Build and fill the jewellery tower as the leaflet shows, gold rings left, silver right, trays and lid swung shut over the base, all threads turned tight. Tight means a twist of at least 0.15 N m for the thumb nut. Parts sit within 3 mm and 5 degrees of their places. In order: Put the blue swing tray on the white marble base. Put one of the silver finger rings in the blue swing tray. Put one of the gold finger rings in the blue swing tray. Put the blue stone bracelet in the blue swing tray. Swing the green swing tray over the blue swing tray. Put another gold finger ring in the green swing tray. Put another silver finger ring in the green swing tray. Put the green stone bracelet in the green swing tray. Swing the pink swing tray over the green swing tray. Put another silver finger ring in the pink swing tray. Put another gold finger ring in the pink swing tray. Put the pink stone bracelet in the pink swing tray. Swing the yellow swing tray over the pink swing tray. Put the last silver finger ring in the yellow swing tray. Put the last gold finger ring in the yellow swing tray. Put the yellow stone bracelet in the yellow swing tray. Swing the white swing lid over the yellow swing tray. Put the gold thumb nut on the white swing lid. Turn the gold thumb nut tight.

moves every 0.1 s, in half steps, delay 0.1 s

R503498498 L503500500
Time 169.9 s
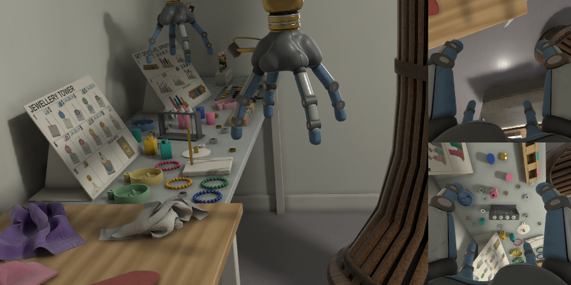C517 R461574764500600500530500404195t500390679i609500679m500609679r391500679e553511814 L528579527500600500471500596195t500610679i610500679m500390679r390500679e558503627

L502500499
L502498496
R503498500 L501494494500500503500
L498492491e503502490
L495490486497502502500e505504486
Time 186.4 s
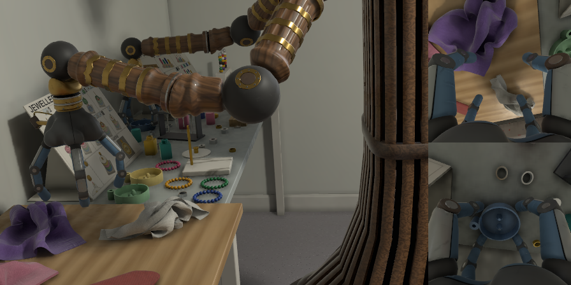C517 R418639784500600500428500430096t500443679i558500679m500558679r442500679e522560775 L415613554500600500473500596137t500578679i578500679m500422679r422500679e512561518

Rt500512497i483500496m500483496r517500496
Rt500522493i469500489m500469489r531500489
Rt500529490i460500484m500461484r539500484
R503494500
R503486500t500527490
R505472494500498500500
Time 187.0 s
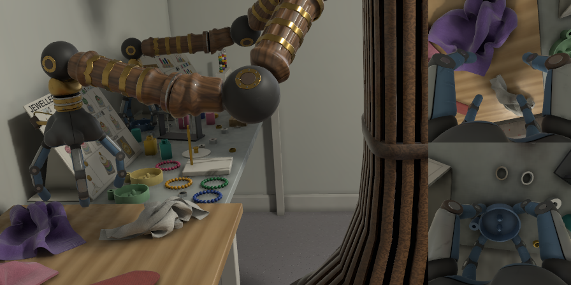C517 R418639784500600500428500430085t500448678i552500678m500553678r448500678e522560775 L415613554500600500473500596137t500578679i578500679m500422679r422500679e512561518

R508458484498494501500
R517434469500490500500e512492516
R526414455500486500500e515492519
R533406437500480500500e514496515
R539412422499476498500e510498510
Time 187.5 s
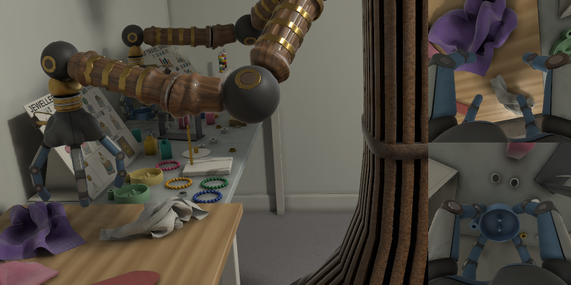C517 R421624778499600501433500425085t500448678i552500678m500553678r448500678e526560779 L415613554500600500473500596137t500578679i578500679m500422679r422500679e512561518

R542420413499472498500e505490514
R544432406499470498500e503464533
R551452398498466497500e497436552
R554470393498464497500e490426553
R556484389498464497500e486450528
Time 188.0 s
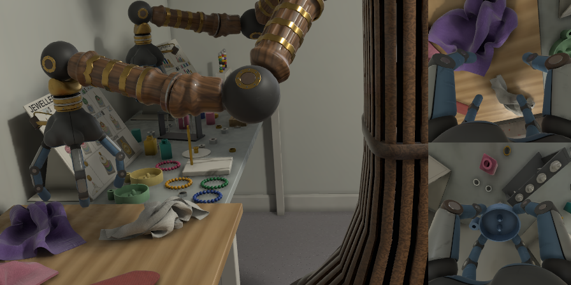C517 R432605754498600501456500410085t500448678i552500678m500553678r448500678e531554787 L415613554500600500473500596137t500578679i578500679m500422679r422500679e511561518

R557490386498464497500e479458516
R557492386498464497500e475472504
R558494388498464497500e472492489
R557494384498462497500e466502478
R556494385498462497500e451472485
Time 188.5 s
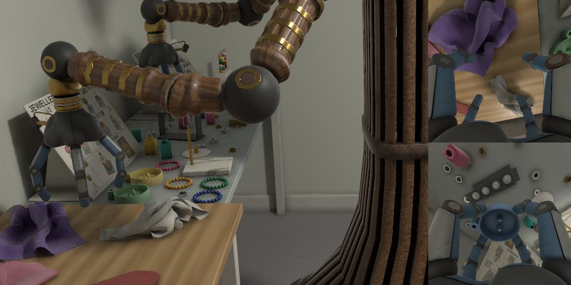C517 R449602721499600501491501400085t500448678i552500678m500553678r448500678e525544790 L415613554500600500473500596137t500578679i578500679m500422679r422500679e511561518

R555492388498464497500e444466482
R555492388499464498500i462498485m501462485r538501485e446486468
R557494386497464500500e445502454
R557494386499464498500
R556494389499464498500
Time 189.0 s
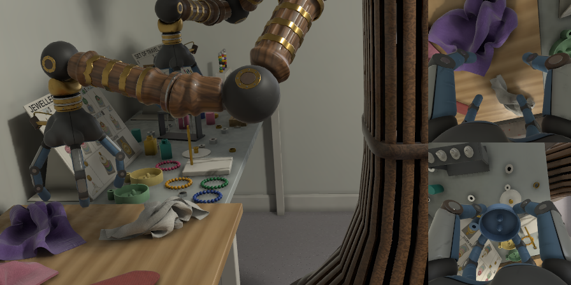C517 R463600693499600501522501403085t500448678i552500678m500553678r448500678e513540783 L415613554500600500473500596137t500578679i578500679m500422679r422500679e511561518

R556492389497464500500
R555494390497464500500
R551498396499466498500e431482427
R546504412499472498500e433462435
R536510432497478500500e454476447
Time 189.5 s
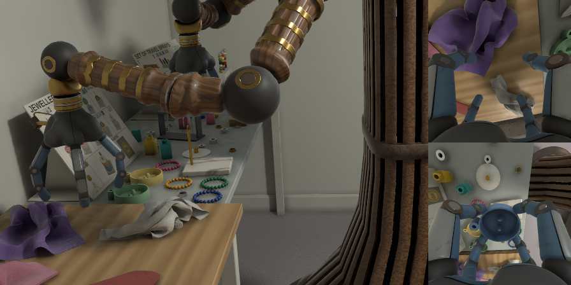C517 R478599663500600501553501415085t500448678i552500678m500553678r448500678e495540764 L415613554500600500473500596137t500578679i578500679m500422679r422500679e511561518

R524510456497484500500
R516508475497490500500
R510504490
hold
R501498502500500500500
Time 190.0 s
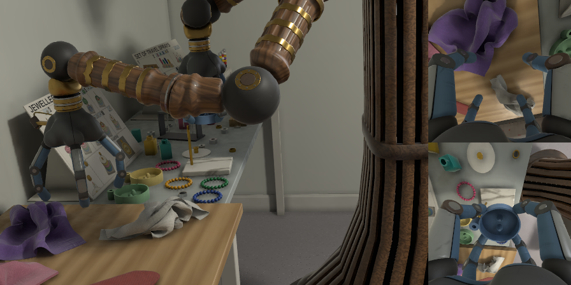C517 R484602651500600500564500423085t500448678i552500678m500553678r448500678e488537755 L415613554500600500473500596137t500578679i578500679m500422679r422500679e511561518

hold
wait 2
Ri462499485r538499485
hold
R502500503
R502508503
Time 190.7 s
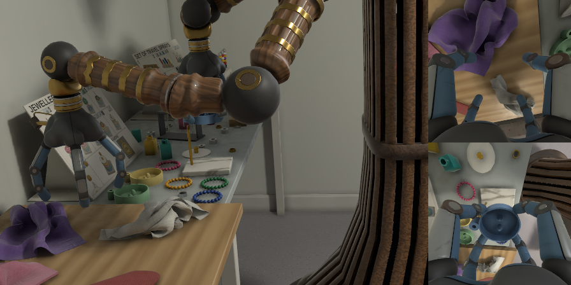C517 R483602651500600500564500423085t500448678i552500678m500552678r448500678e488537755 L415613554500600500473500596137t500578679i578500679m500422679r422500679e511561518

R504516505500502500500
R504522505
R502524503
R503532500
R503542500
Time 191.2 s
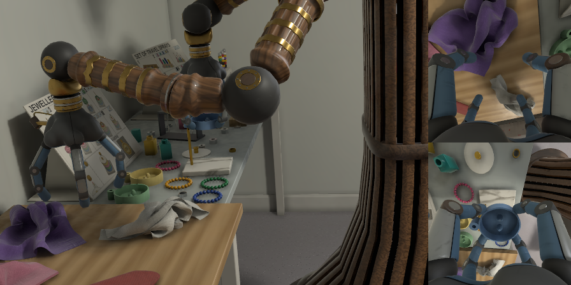C517 R484607651500600500564500423085t500448678i552500678m500552678r448500678e490540755 L415613554500600500473500596137t500578679i578500679m500422679r422500679e511561518

R502554503
R502566503
R501570502
R503568500
R503556500
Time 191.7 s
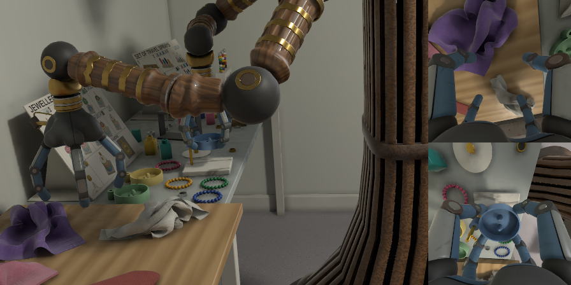C517 R484623651500600500564500423085t500448678i552500678m500552678r448500678e494546755 L415613554500600500473500596137t500578679i578500679m500422679r422500679e511561518

R504542502
R501528502
R502516503
R501510502
R501508502
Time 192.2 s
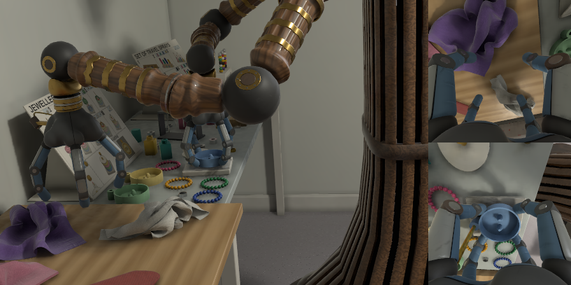C517 R484634651500600500564500423085t500448678i552500678m500552678r448500678e496551754 L415613554500600500473500596137t500578679i578500679m500422679r422500679e511561518

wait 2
Rt500520493i470499490m500471490r529499490
Rt500507498i489500498m500490498r510500498
Rt500499500i501500500m500501500r499500500
Rt500499500i501500500m500501500
Rt500499500i501500500m500501500r499500500
Rt500498500i501500500m500501500r499500500
Rt500496500i504500500m500504500r496500500
Rt500495500i505500500m500505500r495500500
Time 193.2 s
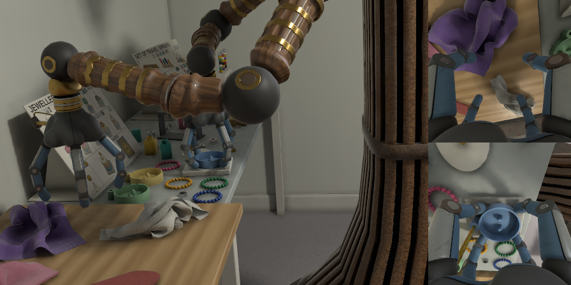C517 R484635651500600500564500423091t500445678i555500679m500555678r445500678e496551754 L415613554500600500473500596137t500578679i578500679m500422679r422500679e511561518

Rt500497500i505500500m500505500
R503500500i504500500m500504500
Ri501500500m500501500
Rm500500501
Ri500500501r500500501
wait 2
Rt500497501i504500501m500503500r496500501
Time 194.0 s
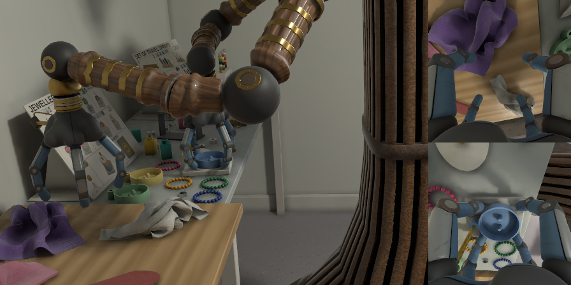C517 R484635651500600500564500423099t500441678i560500679m500560679r440500679e496551754 L415613554500600500473500596137t500578679i578500679m500422679r422500679e511561518

Rt500485504i519500504m500515503r481500504
Rt500468504i554500497m500528503r445500498
Rt500459500i573500485m500542500r427500485
Rt500468497i560500480m500535497r439500481
Rt500482496i536500481m500522496r469500484
Rt500492498i517500488r486500490
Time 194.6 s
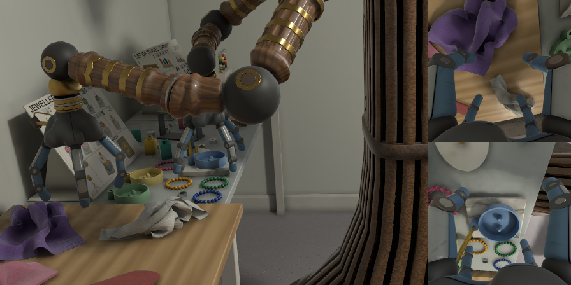C517 R484635651500600500564500423184t500397681i628500670m500601681r372500670e497551754 L415613554500600500473500596137t500578679i578500679m500422679r422500679e511561518

Ri509500493r490500492
Rt500499500i502500498r492500494
R501496502t500508500m500497500
R501480504t500513500m500491500
R499460508t500511500m500488500
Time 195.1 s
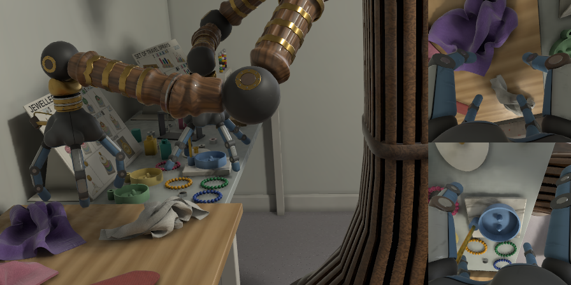C517 R484634651500600500564500423193t500395679i643500660m500607679r354500657e496551754 L415613554500600500473500596137t500578679i578500679m500422679r422500679e511561518

R494436522t500508500m500489500e490464523
R490422540t500505500m500489500
R479430571t500505500m500489500
R468448597t500505500m500488500
R465462612500502500500t500507500m500488500
